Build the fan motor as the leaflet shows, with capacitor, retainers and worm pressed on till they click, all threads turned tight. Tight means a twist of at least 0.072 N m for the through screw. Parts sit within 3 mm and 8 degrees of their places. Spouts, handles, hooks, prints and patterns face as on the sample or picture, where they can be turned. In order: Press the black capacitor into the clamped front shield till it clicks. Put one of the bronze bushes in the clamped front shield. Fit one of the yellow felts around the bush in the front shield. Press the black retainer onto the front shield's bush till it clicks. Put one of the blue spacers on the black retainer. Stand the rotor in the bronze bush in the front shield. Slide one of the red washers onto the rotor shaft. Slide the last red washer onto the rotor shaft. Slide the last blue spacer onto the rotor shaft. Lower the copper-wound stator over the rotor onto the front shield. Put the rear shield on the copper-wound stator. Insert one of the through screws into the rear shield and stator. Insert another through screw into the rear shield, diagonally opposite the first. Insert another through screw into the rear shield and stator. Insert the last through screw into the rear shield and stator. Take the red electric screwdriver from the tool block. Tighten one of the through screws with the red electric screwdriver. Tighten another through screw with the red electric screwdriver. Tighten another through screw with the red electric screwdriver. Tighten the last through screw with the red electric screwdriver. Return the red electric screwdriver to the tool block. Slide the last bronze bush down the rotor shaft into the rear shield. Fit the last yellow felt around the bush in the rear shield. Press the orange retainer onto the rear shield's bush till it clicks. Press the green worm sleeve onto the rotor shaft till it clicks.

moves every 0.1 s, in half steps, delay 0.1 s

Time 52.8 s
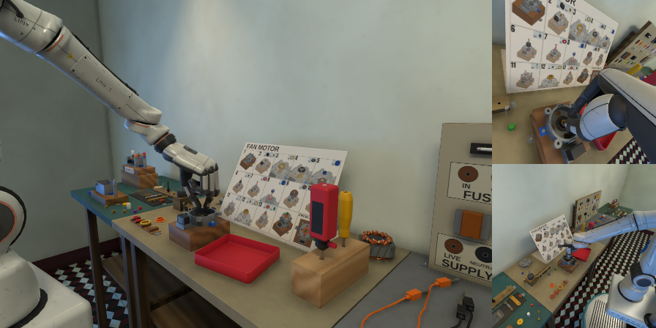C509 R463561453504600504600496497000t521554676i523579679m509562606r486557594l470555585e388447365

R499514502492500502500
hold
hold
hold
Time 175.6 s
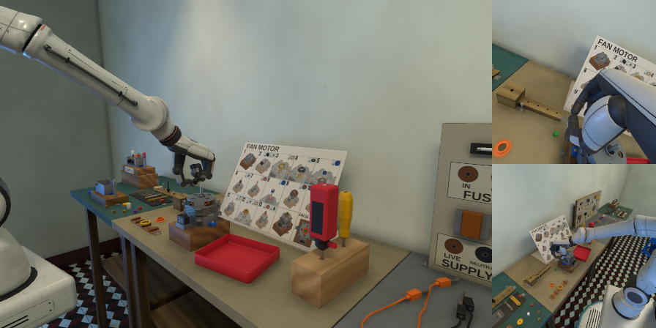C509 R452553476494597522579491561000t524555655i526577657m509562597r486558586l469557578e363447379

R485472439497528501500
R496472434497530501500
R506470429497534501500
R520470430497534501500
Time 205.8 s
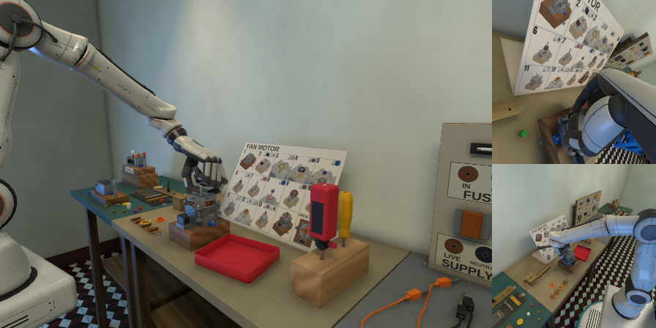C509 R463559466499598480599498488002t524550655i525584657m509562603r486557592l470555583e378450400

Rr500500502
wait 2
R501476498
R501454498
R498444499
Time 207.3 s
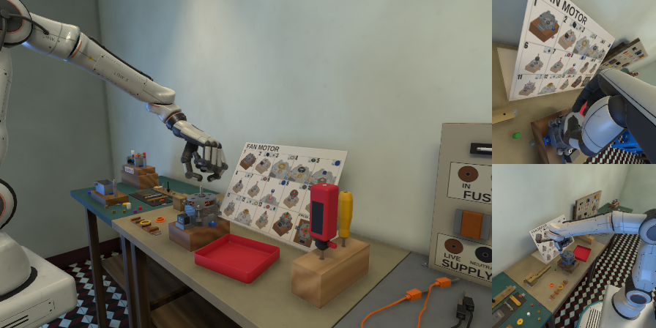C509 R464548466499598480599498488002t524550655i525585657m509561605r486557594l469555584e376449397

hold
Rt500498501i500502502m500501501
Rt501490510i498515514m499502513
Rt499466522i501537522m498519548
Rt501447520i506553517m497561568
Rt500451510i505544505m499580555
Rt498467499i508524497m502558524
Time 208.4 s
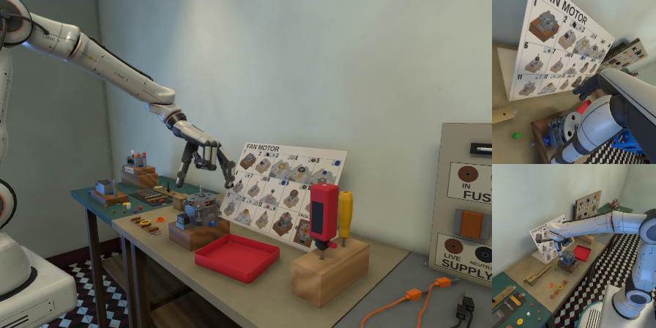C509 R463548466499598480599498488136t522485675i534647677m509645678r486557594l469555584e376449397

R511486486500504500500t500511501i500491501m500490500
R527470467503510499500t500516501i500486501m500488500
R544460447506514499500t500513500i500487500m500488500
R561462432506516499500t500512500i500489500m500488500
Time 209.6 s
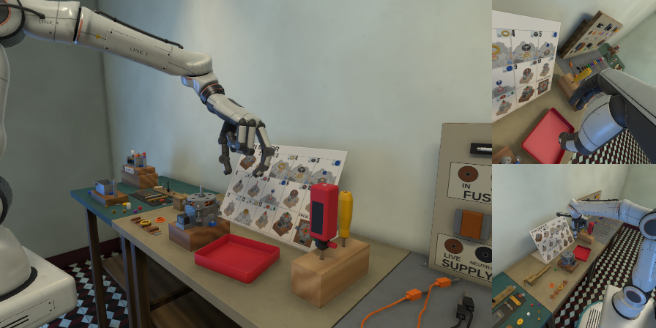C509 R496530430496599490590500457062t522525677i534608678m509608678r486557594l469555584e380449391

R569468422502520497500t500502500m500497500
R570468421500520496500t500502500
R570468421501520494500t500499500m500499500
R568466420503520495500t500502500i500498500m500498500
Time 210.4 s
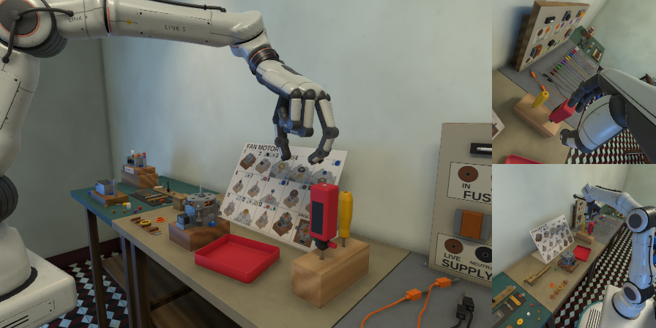C509 R527516395498600497574499433050t522530677i534602678m508602678r486557594l469555584e400455390

R534526460500512496500
R515540483500508496500
R501532498499504497500
R496512502
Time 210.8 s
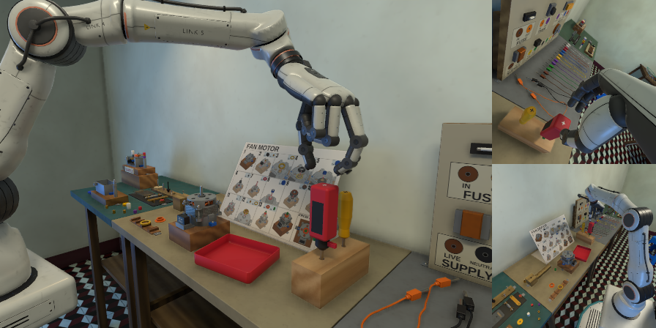C509 R535521385500600499567499426050t522530677i534603678m508602678r486557594l469555584e407459388

hold
hold
hold
hold
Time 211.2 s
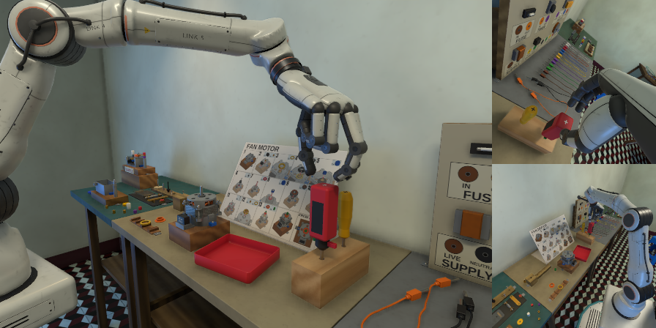C509 R535523386501600498567498425050t522530677i534603678m508602678r486557594l469555584e407458389

hold
R494496501
hold
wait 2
R498514499
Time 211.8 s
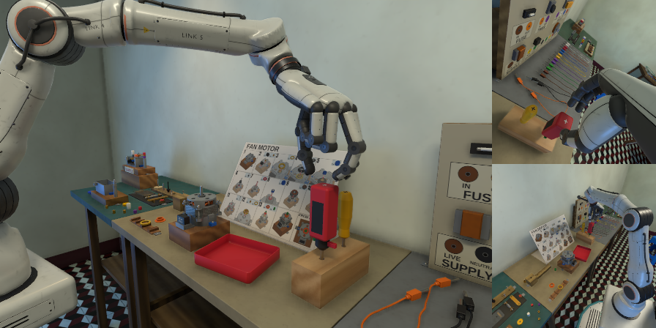C509 R535522386501600498567498425050t522530677i534603678m508602678r486557594l469555584e407458389

R498532499
R498544499
R497546498
R497550498
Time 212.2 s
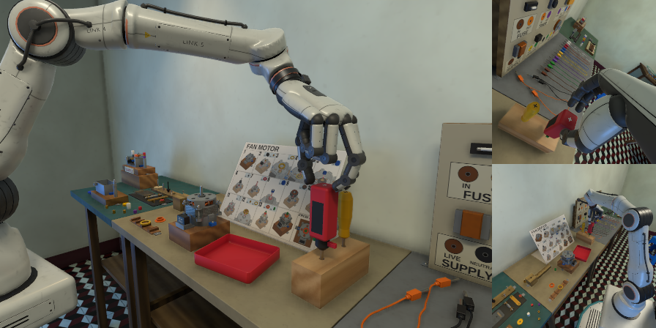C509 R535528386500600498567498425050t522530677i534603678m508602678r486557594l469555584e407458389

R497550501
R497546501
R497542501
R498536499
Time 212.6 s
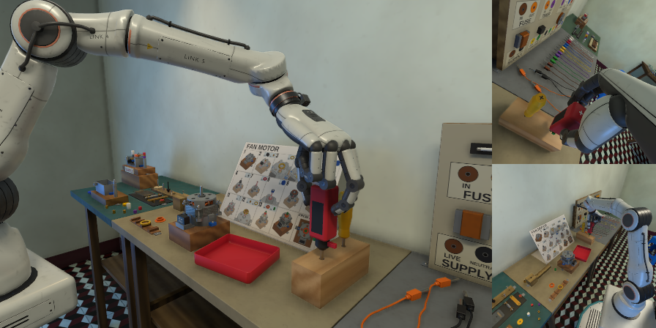C509 R535540386500600498567498425050t522530677i534603678m508602678r486557594l469555584e408459389

R498526499
R497512501
hold
hold
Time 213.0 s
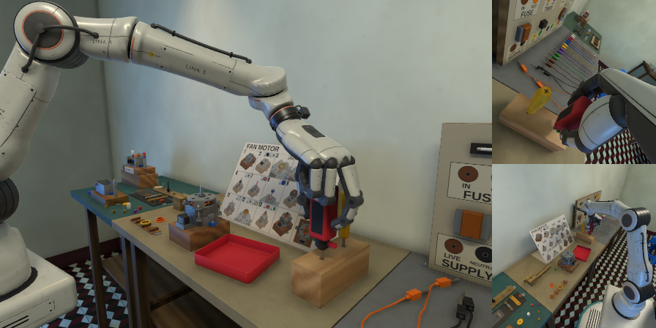C509 R535546386500600498567498425050t522530677i534603678m508602678r486557594l469555584e409460389

hold
Rt500505500i500495500m500495500
hold
Ri500495500m501495500
Rt499504500i500495500m501495500
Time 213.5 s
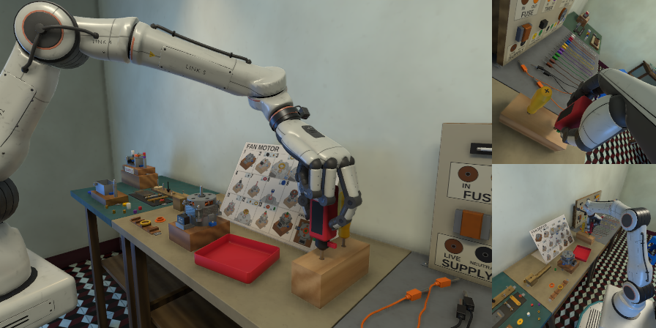C509 R535546386501600498567498425042t522535677i534598678m508598678r486557594l469555584e409460389

Rt499504500i500495500m500495500
Rt499499500i500494500m499500500
Rt501514497i499494499m499494498r500501498l501501499
Rt503529492i498488496m500488495r500500496l501501496
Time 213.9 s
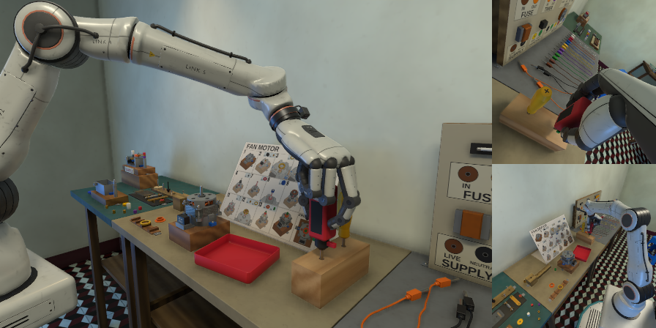C509 R535546386501600498567498425039t521534677i534594679m509595678r486557594l469555584e409460389

Rt504541486i497483494m500482493r500500496
Ri498482494r500500496l501501496
Rt504539487i498480494m499480493r500500496l501501496
Rr500500496
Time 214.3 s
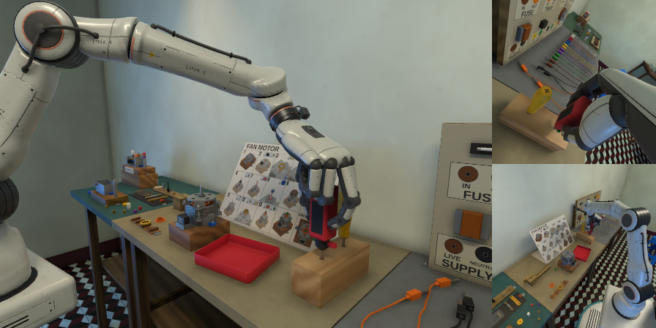C509 R535546386500600498567498425035t522538676i534594678m509595678r486557589l470557580e409460389

Rr500501496l500501497
Rt504539486r500501496l500501497
hold
R498488499m499481492r499501496l500501497
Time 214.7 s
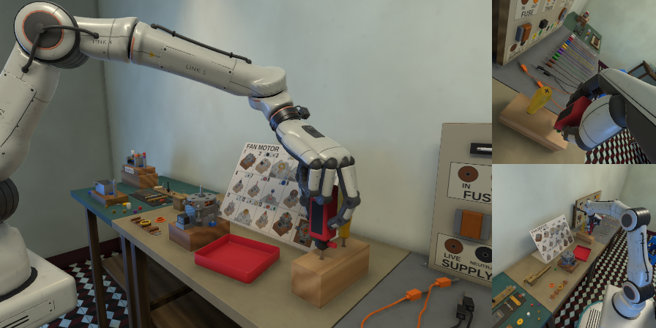C509 R535546386500600498567498425035t522537676i534594678m509594678r486558584l470558576e409460389

R498470499
R498454499
R497448501r500502499l500501499
R497448501
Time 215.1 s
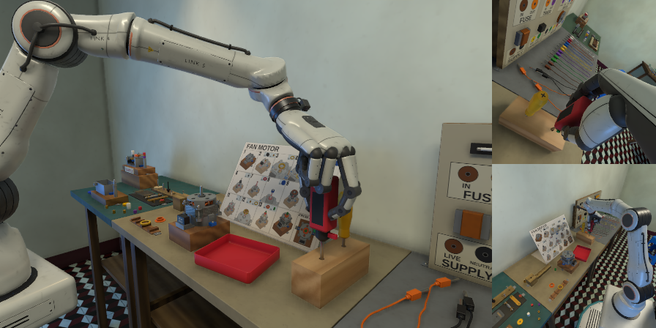C509 R535540386500600498567498425035t522538676i534594678m509595678r486558581l469559573e409459389

R497450501
R497446501r499502499
R496434500
R481428512
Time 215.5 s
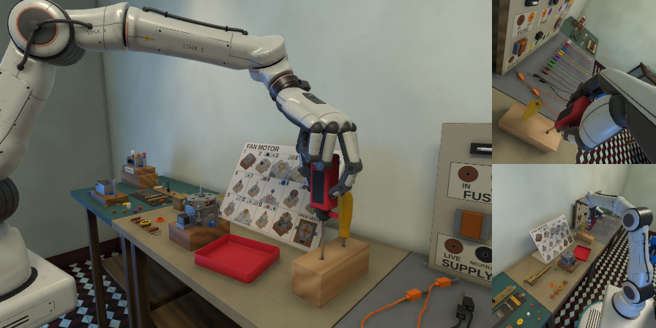C509 R535529386501600498567498425035t522538676i534594678m509594678r486561580l469560573e407458389

R457430532
R435444552
R421464560
R417480562
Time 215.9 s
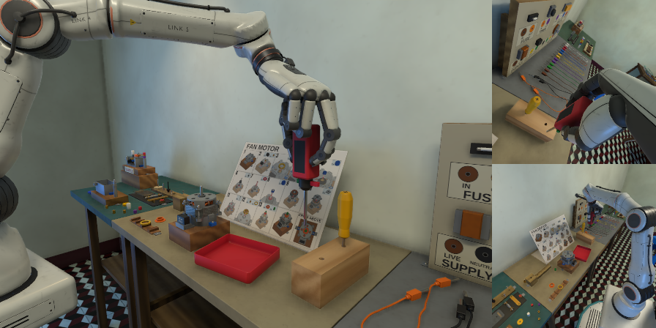C509 R525516394501600498567498425035t522538676i534594678m509595678r485561580l469560573e400455389

R416484564499498502500
R414486567
R414486567
R415486565t505539487
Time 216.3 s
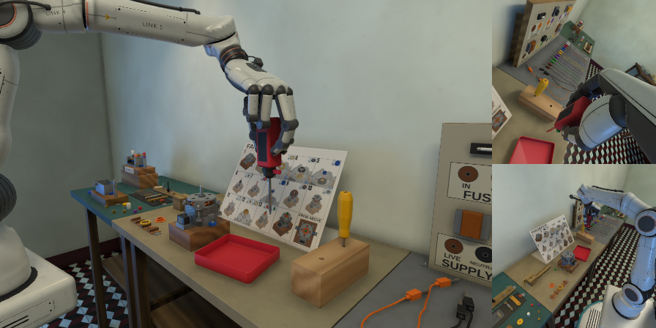C509 R507513408502600497567497426035t522538676i534594678m509594678r485561580l469560573e386450390

R415486565
R418486565501498503500
R418486565
R415486565
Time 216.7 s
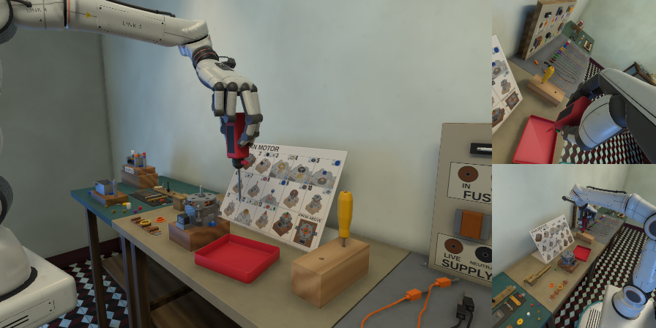C509 R489510423502600497568496426035t522537676i534594678m509594678r485561580l469560573e377448388

R416486564
R415486565501498503500
R418486565
R418488565
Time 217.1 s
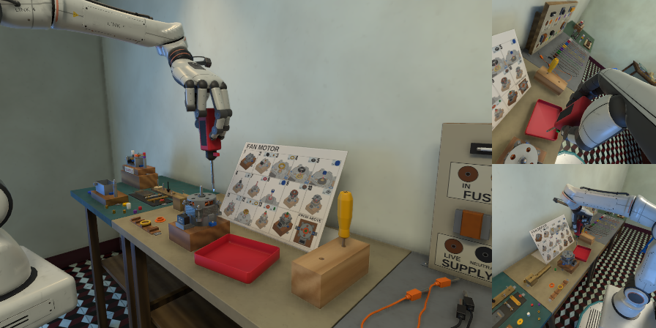C509 R471507437503600497568496427035t522537676i534594678m509594678r485561580l469560573e371448387

R418490565
R424500559
R436518550500498504500
R455536536
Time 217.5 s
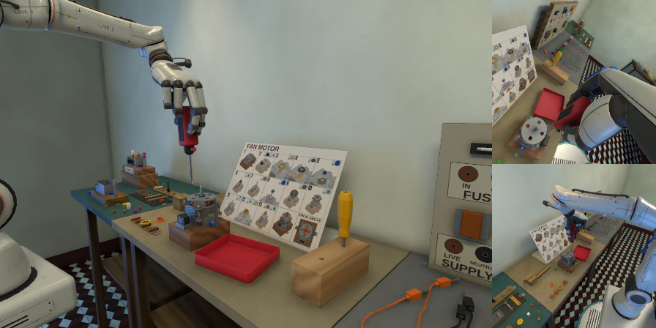C509 R454506451503600497568496427035t522537676i534594678m509594678r485561580l469560573e369447387

R479542515
R493534503
hold
hold
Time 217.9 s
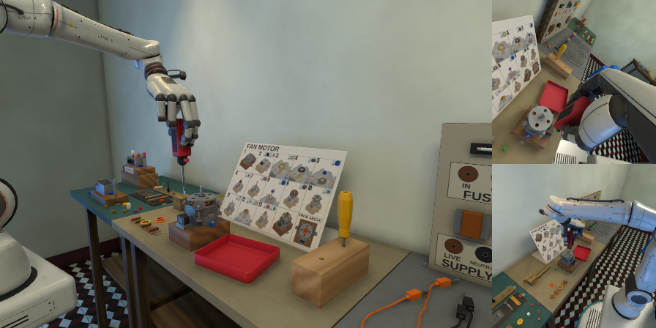C509 R450514454501600496569496427035t522537676i534594678m509594678r485561580l469560573e370448389

hold
R499498497
R501502498
R504508498
R504510498499500502500
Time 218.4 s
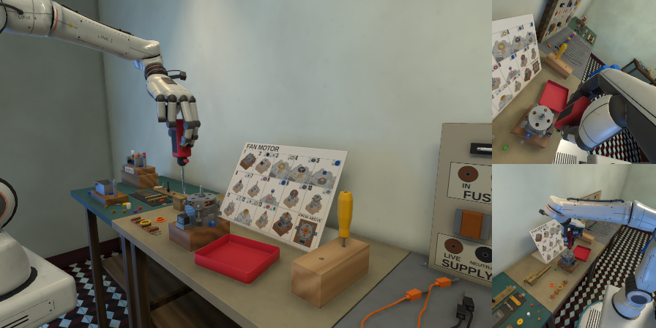C509 R450514454501600497569497427035t522537676i534594678m509594678r485561580l469560573e370448389

R504512498
R502510497501500503500
R502508497
R501504498500500500500
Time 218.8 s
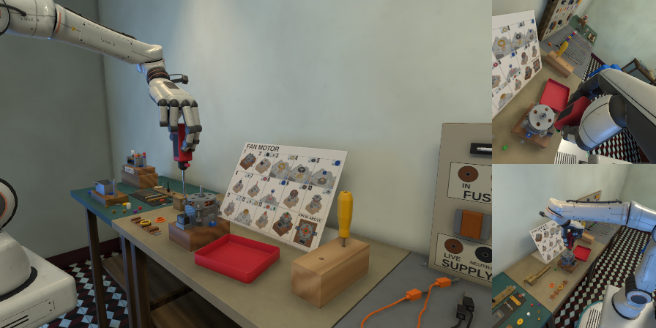C509 R450517454499600496569498427035t522537676i534594678m509594678r485561580l469560573e370448390

R498504499
R498506499
R499506497
R499508497
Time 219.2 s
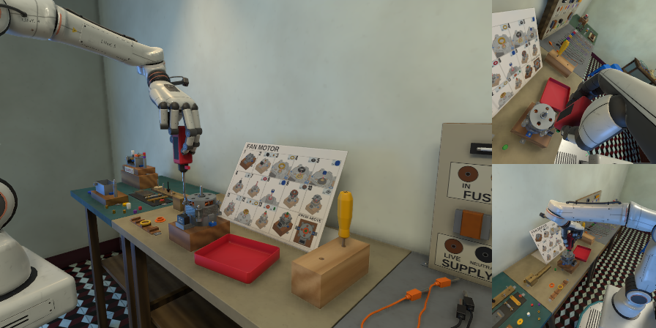C509 R450519454499600496569498427035t522537676i534594678m509594678r485561580l469560573e370448390

R499514497
R499516497
R499516497
hold
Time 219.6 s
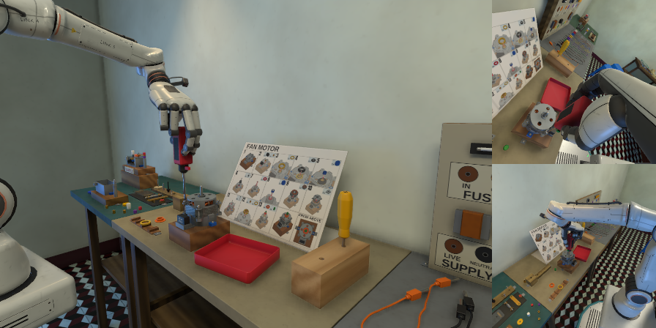C509 R451520454500600497569498427035t522538676i534594678m509594678r485561580l469560573e370448390

R498516499
hold
hold
R499516497
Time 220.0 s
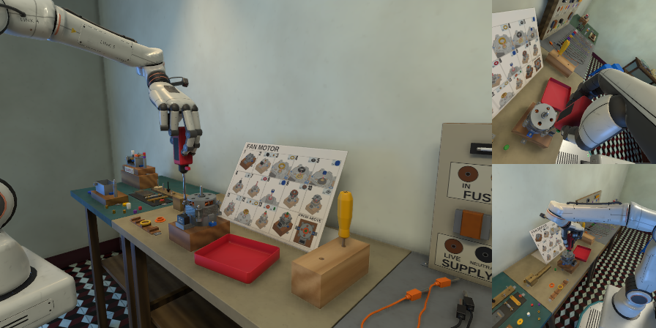C509 R451520454500600497569498427035t522538676i534594678m509594678r485561580l469560573e370448390

hold
hold
R499516497
hold
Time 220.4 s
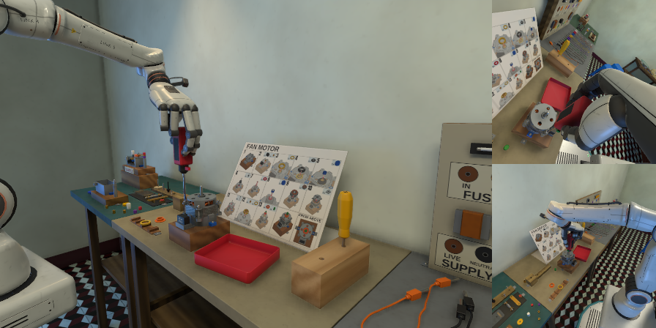C509 R451520454500600497569498427035t522538676i534594678m509594678r485561580l469560573e370448390

hold
hold
hold
R498516499
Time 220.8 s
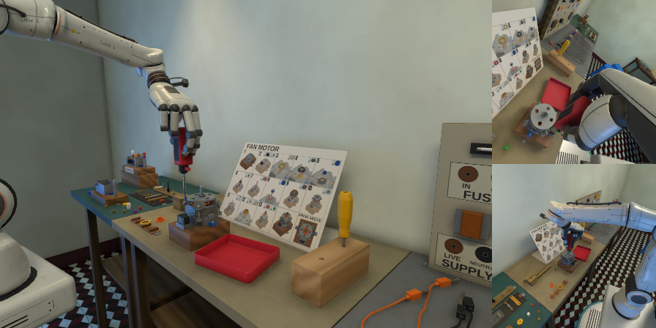C509 R451520454500600497569498427035t522538676i534594678m509594678r485561580l469560573e370448390

hold
hold
hold
hold
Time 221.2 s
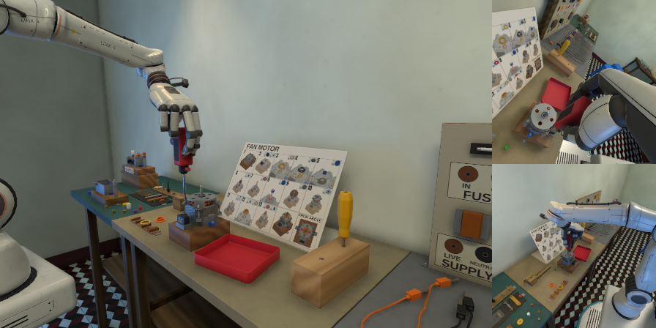C509 R451520454500600497569498427035t522538676i534594678m509594678r485561580l469560573e370448390

hold
hold
hold
R498514496t514539487i497484495m497478492
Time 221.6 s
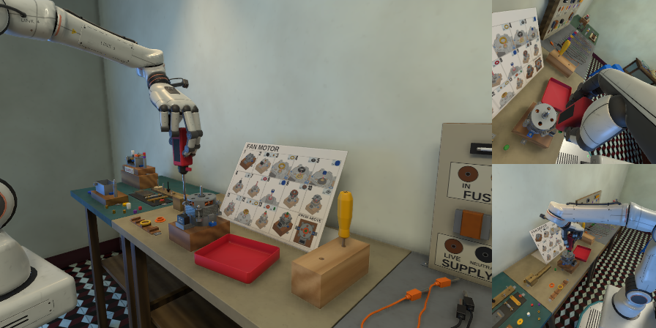C509 R451520454500600497569498428035t515538676i535592678m510596678r485561579l469560572e370448390

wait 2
Rt515540486i497483495
hold
Rt516540486
hold
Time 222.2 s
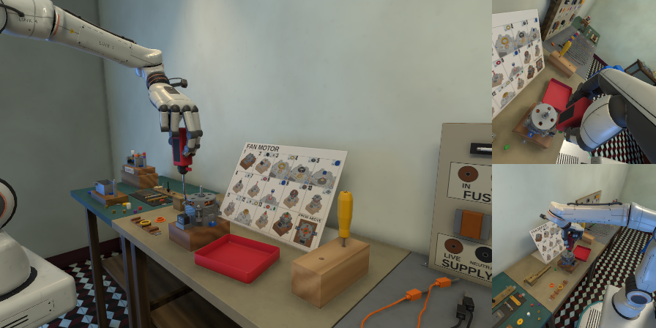C509 R451520454500600497570498429035t516538676i535592678m509596678r485561579l468560572e370448389

Rt517540486
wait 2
R499508497499498502500t518540486i496483494
R498502499499490502500
R497500498499486502500
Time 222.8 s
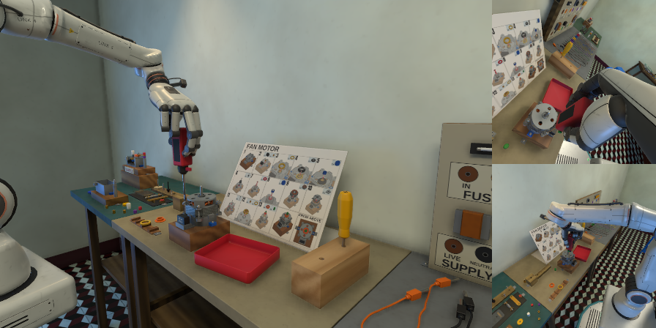C509 R451520454500600497573498432035t517538676i534593678m509596678r485561579l468560572e369448388

R498498499500486500500t518540486i497481494
R499496497500486500500
R501494498498486499500
R500494500498486499500
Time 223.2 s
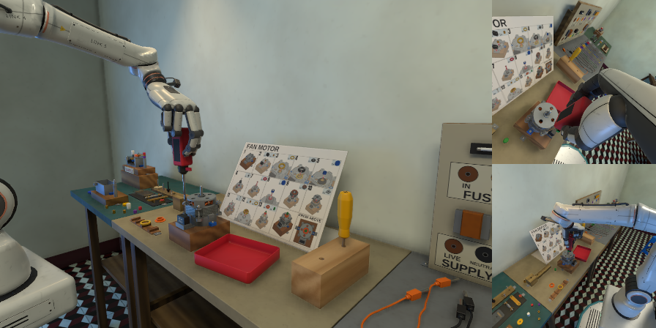C509 R450520454499600496582498442035t523537677i533594678m508594678r485561579l468560572e367447384

R500494500501486498500t511540486m499482493
R501492498501486498500
R501492498501486498500t507540485
R500492500501486498500
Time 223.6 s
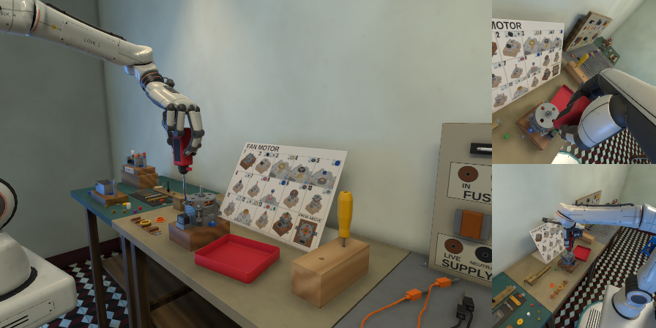C509 R451520454500600496588498453035t528537677i533595678m508592678r485561579l468560572e365447381

R498490499501486498500t504540485m500485493
R498490499500492500500t502540486i498478493m500485494
R499498497500498500500t499539487
hold
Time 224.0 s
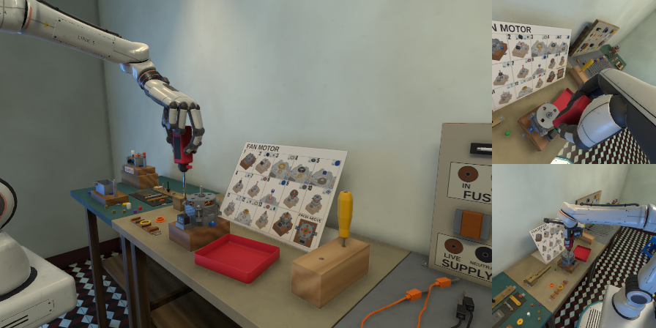C509 R450519454501600496592498461034t530538676i532596678m508591678r485561579l468560572e363447378

hold
Rt499539486
hold
R501498498t498539486i499478493
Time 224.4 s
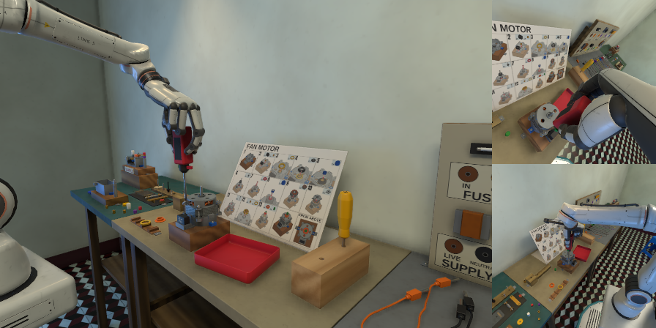C509 R451519454501600496592498461035t528538677i532596678m508592678r485561579l468560572e363447378

R502500497
hold
Rt499539486
hold
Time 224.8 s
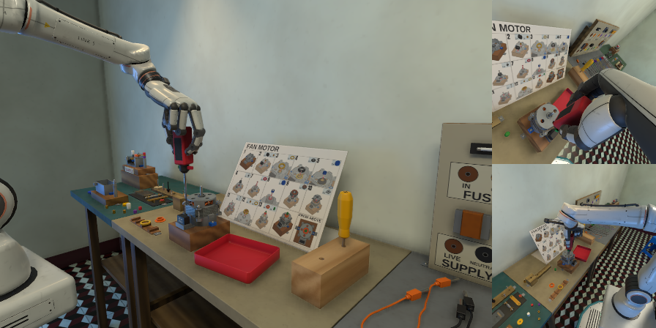C509 R451520454501600496592498461035t526538677i534595678m508593678r485561579l468560572e363447378

hold
R499480497
R501464494500504500500
R516460474500512500500t500539486m500482492
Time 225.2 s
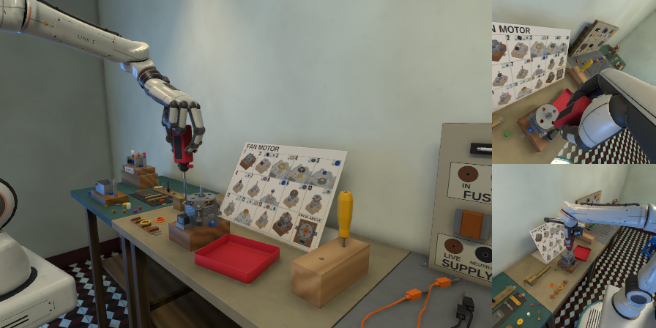C509 R451517454501600496592498460035t524538676i534595678m508594678r485561579l468560572e363447378

R534470453500518500500
R552480443500524500500
R564490450500526500500
R573498484499528502500
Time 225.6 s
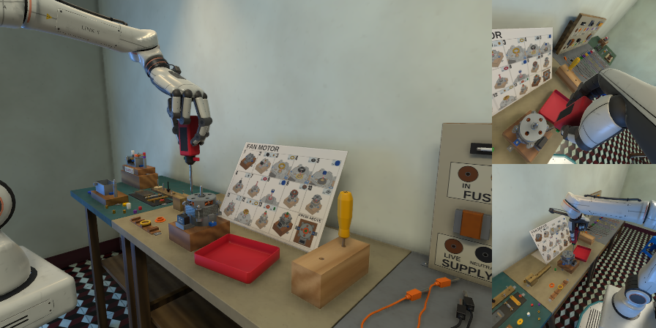C509 R459512444500600497585498447035t523538676i534595678m509594678r485561579l468560572e363447378

R571504522498526499500
R560508544497524498500
R543508548498520499500
R528512538501514498500
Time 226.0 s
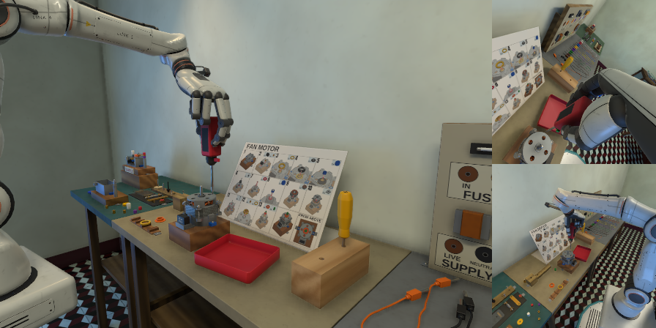C509 R473513449499600496573498432035t523538676i534595678m509595678r485561579l468560572e375448392

R514518523501510498500
R505512508
Rt501538487i497480494
hold
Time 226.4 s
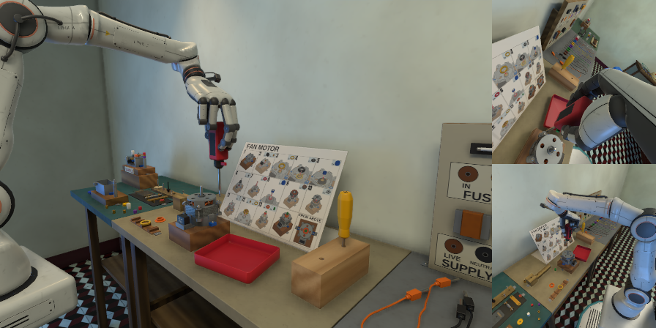C509 R476516453499600496568498427035t523538676i534595678m509595678r485561579l468560572e382451400

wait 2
R498496499
hold
R498494499
hold
